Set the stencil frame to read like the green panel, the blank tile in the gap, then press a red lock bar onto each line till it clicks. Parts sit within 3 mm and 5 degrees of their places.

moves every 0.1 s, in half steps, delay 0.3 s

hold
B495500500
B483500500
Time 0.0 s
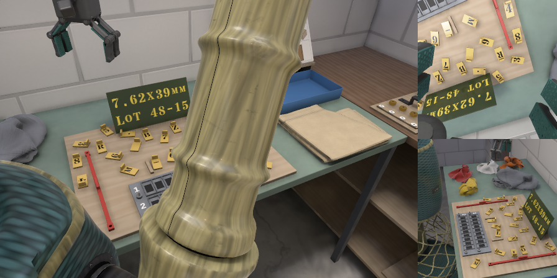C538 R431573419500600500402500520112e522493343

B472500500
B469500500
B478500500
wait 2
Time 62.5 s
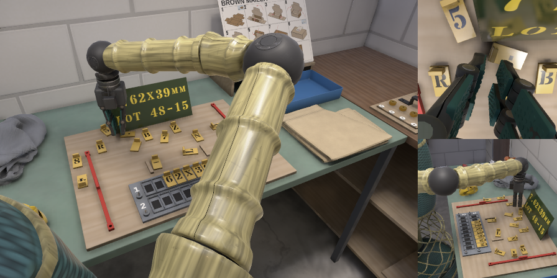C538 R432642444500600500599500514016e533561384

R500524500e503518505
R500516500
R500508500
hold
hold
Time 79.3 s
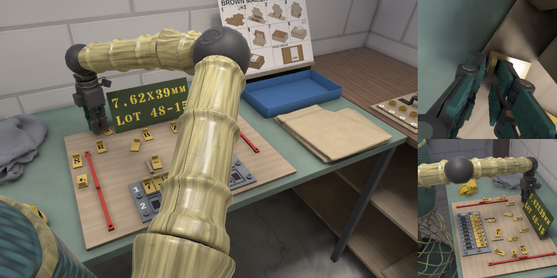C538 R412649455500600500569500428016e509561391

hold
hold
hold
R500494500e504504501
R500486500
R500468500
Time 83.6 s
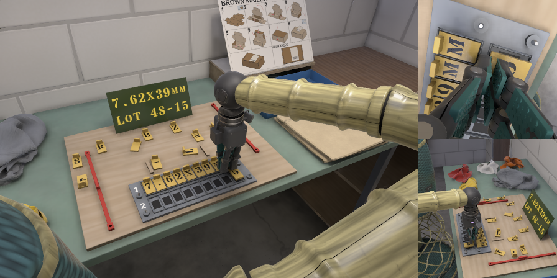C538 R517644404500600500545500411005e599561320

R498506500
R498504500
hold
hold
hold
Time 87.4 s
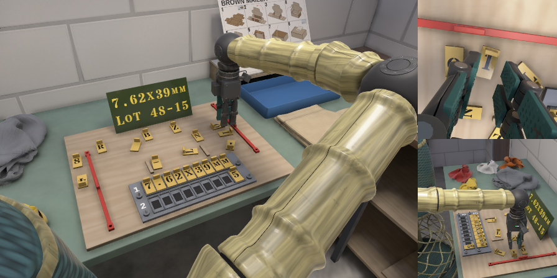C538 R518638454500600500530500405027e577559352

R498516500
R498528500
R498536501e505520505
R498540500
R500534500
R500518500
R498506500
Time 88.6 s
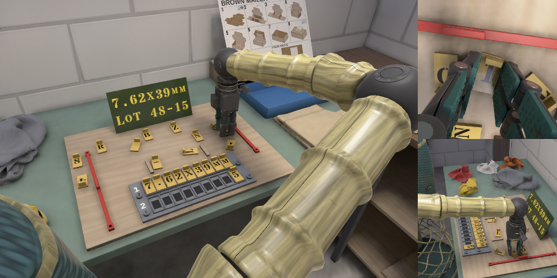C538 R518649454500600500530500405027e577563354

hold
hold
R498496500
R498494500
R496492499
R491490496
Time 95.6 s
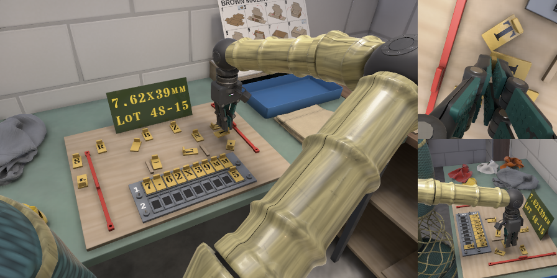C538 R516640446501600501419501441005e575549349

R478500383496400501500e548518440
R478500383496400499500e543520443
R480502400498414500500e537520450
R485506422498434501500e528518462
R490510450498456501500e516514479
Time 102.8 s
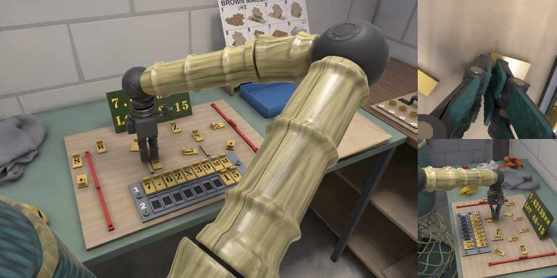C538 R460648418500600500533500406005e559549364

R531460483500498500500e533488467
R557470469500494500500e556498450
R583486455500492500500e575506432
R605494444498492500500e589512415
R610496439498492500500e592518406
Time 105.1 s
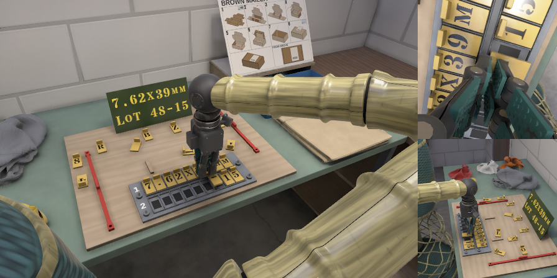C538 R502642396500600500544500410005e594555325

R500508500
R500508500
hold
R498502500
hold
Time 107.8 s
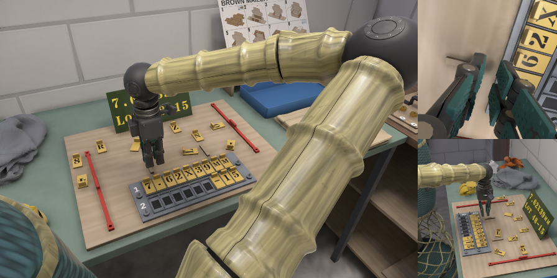C538 R462640406501600500542499409016e567545354

R373502528500504502500e388500560
R371500527e385502554
R376498525502502500500e389504546
R385500523502502500500e398506538
R409504518e418510529
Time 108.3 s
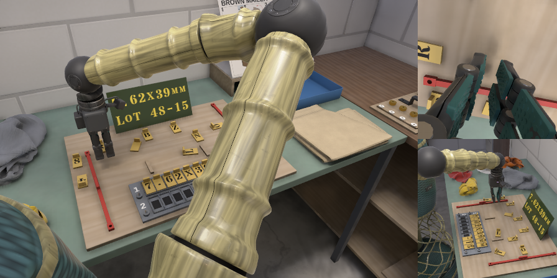C538 R426640413500600499540499408016e536542374

R438508515501502502500e446512519
R469506509
R489504503
hold
hold
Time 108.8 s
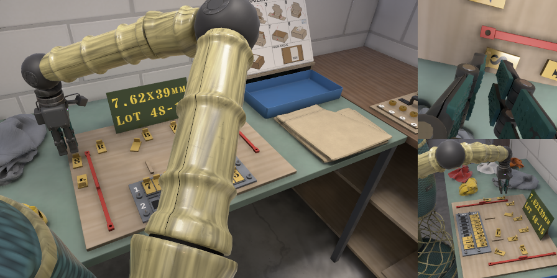C538 R401641418500600499538499408016e510544384

hold
R500500500
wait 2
R500502500
R502506500
R502516500
R500522500
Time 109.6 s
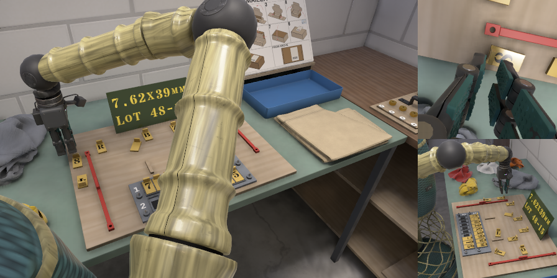C538 R400642418500600500538500408016e509545384

R500526498
R500524498
R500516500e499512506
R500508502e501510504
hold
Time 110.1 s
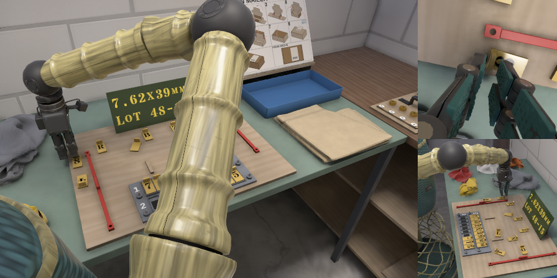C538 R401646418500600500538500408016e508546385

hold
hold
R500500500500500500484
hold
hold
hold
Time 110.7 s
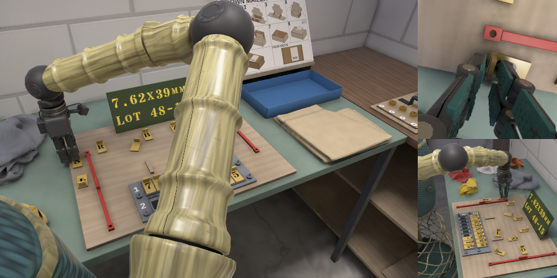C538 R401649418500600500538500408016e508548386

R500496500
R500488500
R505474497
R516460494
R540460487e542480480
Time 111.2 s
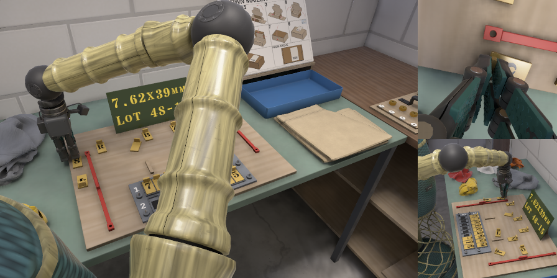C538 R401648418500600500538500408005e508548386

R571474479500498500500e570486474
R601488474e596488464
R622494467498498500500e613490454
R631498463499496498500e618496447
R633500463499496498500e618500439
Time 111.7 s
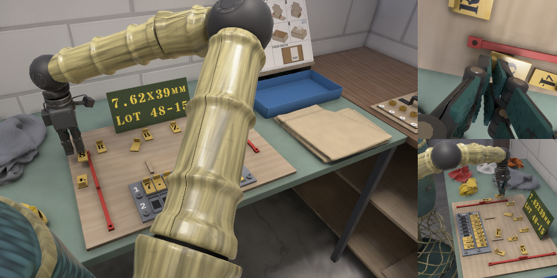C538 R410640415500600500539501408005e518543381

R631500463e616504432
R633500463499498498500e618508424
R633500463499496498500e613512419
R633500463e611516410
R631500463498498500500e607522403
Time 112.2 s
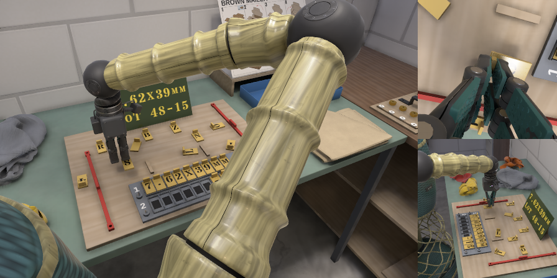C538 R445640406499600500541501409005e551542365

R629500464498498500500e600528399
R613502471499498498500e580528411
R584508476e556526434
R551510486499498498500
R524510494
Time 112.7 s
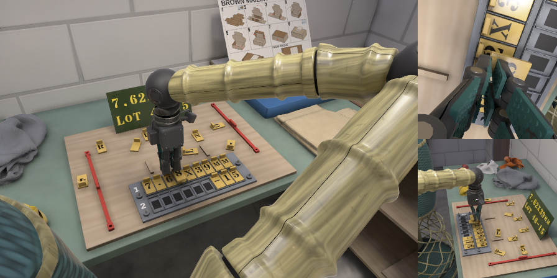C538 R481639396499600500543501410005e582548339

hold
R500502500
hold
R500500500
hold
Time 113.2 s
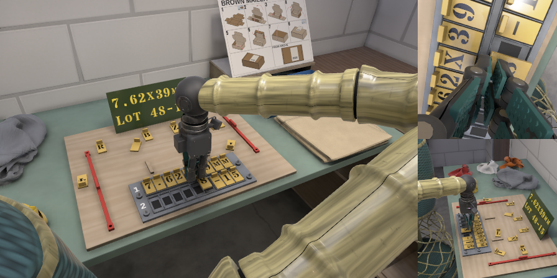C538 R494642392500600500545500411005e591552328

hold
R503504503
R509508506
R513512507
R513514505
R507512504
R501508502
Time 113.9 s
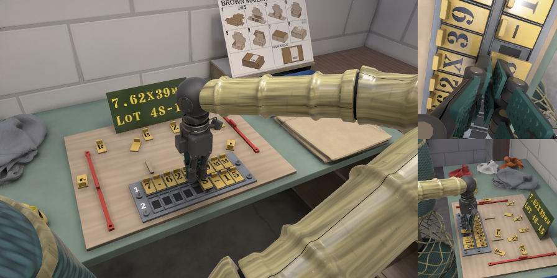C538 R495643393500600500545500411005e591553328

R500508500
R498508500
R498506500
R498504500
hold
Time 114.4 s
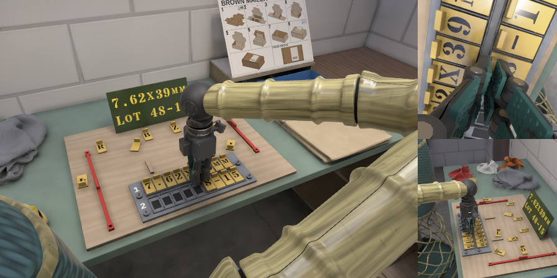C538 R497646394500600499545500410005e592554328

hold
R500500500500500500510
hold
hold
hold
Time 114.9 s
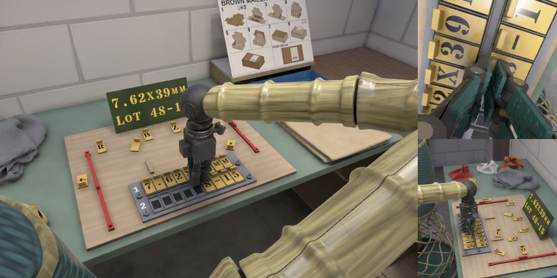C538 R497647394500600500545500410005e592555329

R498496500
R498490500
R496480501500504500500
R489468501500512500500e496490499
R473470499500530502500
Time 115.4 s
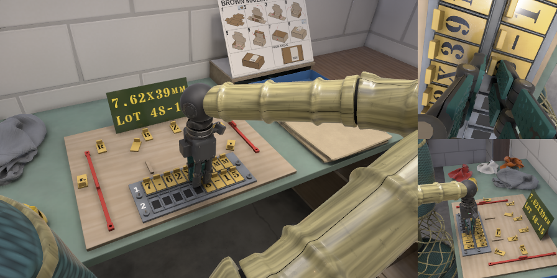C538 R497646394500600500545500410016e592554329

R453482498499554506500
R438492499500572508500e468472527
R428498498500582508500e466470531
R426500498501584511500e459466533
R428500498503584511500e456460528
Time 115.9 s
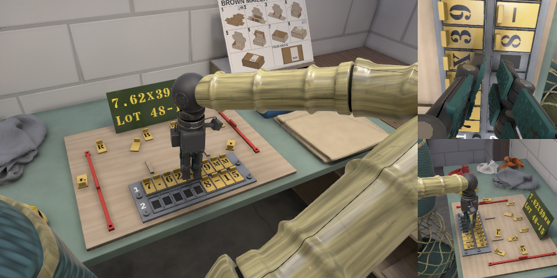C538 R490640394497600500515500401016e589550330

R432498499504582509500e452456527
R434498500504578507500e446454528
R436498500506574508500e440448526
R436498498507574506500e430442526
R436498498509574504500e417438527
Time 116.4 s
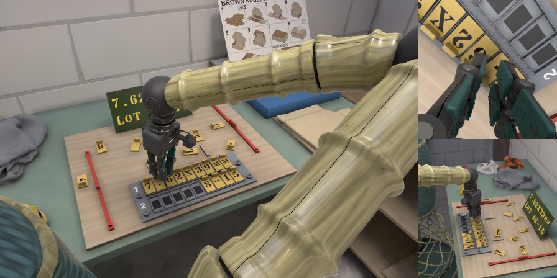C538 R471640393491599507440500420016e577539339

R436500498509574504500e406438528
R438498499507576504500e397434526
R440498499508574502500e385436525
R436498498508574500500e375440520
R435498498508578500500e364446517
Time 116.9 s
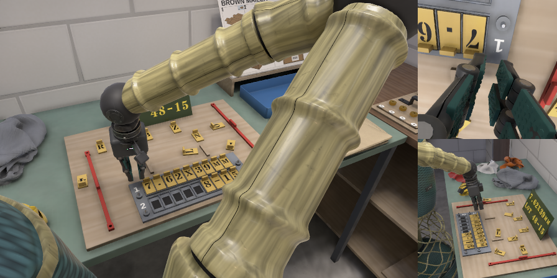C538 R453640393496598519402501478016e555523347

R433498497511584499500e352450514
R428498498509588496500e342458512
R424500497507590496500e341472508
R431500497507582496500e363484505
R445498497505568495500e394494504
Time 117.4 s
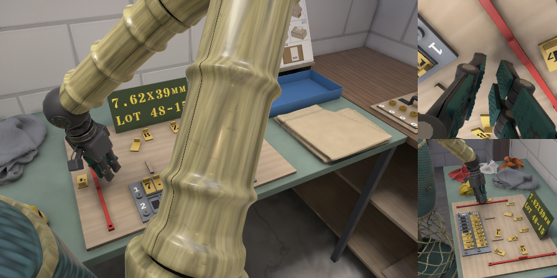C538 R436640392515596523414501552016e518507352

R464498497503546497500e433500504
R482500499500524498500e467502502
R494500499500510500500e490502500
Re498500500
hold
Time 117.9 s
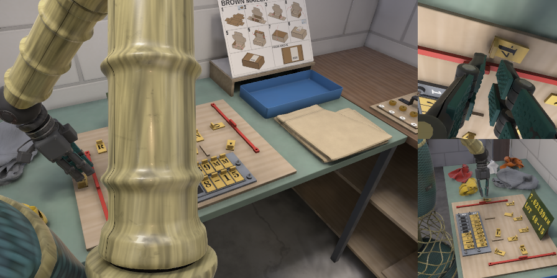C538 R421640392532594513461500592016e485503354

hold
hold
R502502500
R504506501
R504514501
R504522501
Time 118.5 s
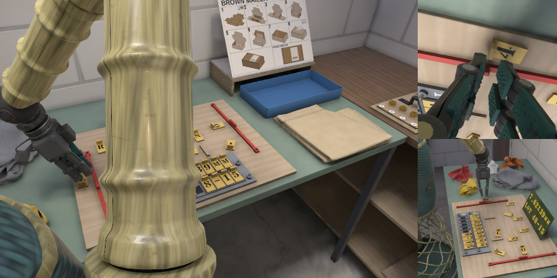C538 R420640392532594512463500593016e483503354

R502526500e491512512
R500526500e490514514
R500518500e492508508
R500508500e495504503
R500502498e498502501
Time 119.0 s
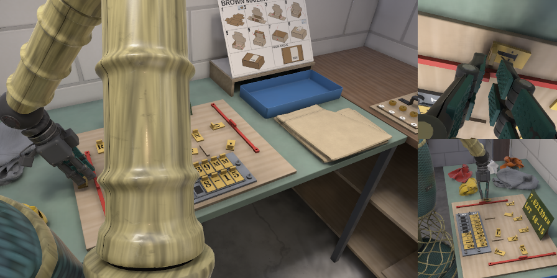C538 R421644392532594512463500593016e482504355

Re500500502
R500500500
hold
R500500500500500500484
hold
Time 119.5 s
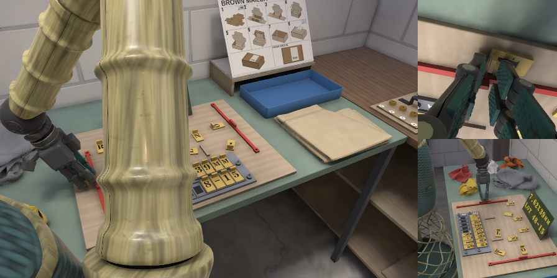C538 R421647392532594512463500593016e481506357

hold
hold
hold
R498492500
R500484500500498500500
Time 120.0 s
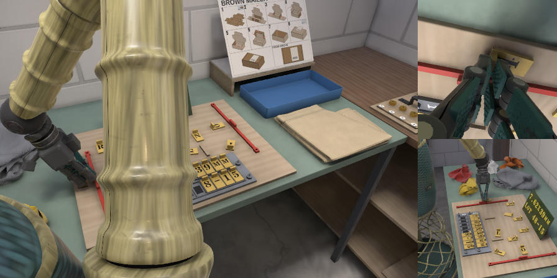C538 R421647392532594512463500593005e481506357

R504470499500494500500
R511460499500486500500e534484480
R525464500500468500500e556486481
R541478502500446500500e574490484
R553490501500428500500e595494485
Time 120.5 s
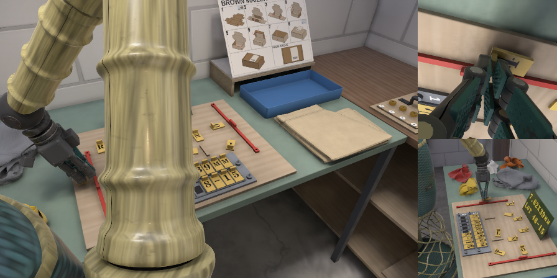C538 R422642392531594514460500592005e482504355

R562496499500416498500e615502484
R566500498500410498500e632514482
R566500500500410500500e644524476
R562500499500414500500e647534473
R560500499500418500500e646544469
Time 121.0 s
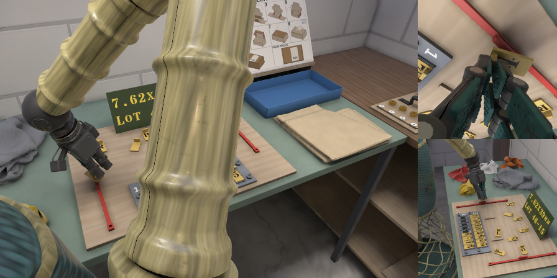C538 R435638392517594530413500550005e506502350

R556500498499424498500e634548466
R550500498499430498500e620552464
R546500499500434500500e613556462
R546500497500436500500e606560463
R546502497500438500500e598566465
